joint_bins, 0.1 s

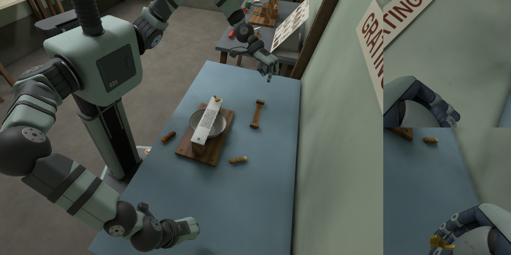R joints 110 35 28 76 2 -29 -83, 586 -237 73, -1 -1 -100, 55 84 -1, 9, tips 12 29 104, 20 50 105, 5 51 105, -8 36 47. L joints 154 27 -27 109 -37 7 -45, 559 350 269, 40 -10 -91, -88 24 -42, 0, tips 18 -37 67, 14 -40 104, 6 -36 62, -8 -34 55. Torso joints 740. Base. Camera 696 -377 751, -37 55 -75, 82 57 1

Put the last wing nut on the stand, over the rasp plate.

130 128 128 132 129 130 129 0 128 128 128 128 128 128 128 128 128 128 128 128 128 128 128 128 128 128 128 0 128 128 128 128 128 128 128 128 128 128 128 128 128 128 128 128
